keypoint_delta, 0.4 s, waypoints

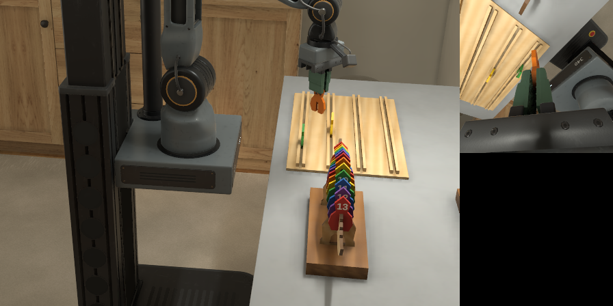R 220 651 1614, 0 100 1, -75 1 -66, 6. Base. Camera 888, 1 46 89, 100 -2 0

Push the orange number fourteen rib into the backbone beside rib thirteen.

R492477353492501499509501499
